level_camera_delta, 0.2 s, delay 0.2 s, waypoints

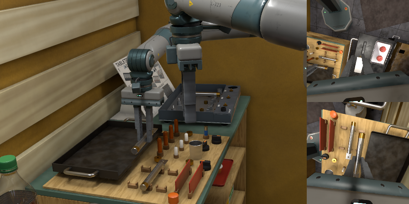R -60 541 1290, -1 100 0, -95 -1 31, 21. L 62 330 906, 0 100 0, 3 0 -100, 28. Base. Camera 1528, -2 31 95, 100 6 0

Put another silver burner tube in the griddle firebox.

R550486636501457499479 L500500500500500500500 B500500500
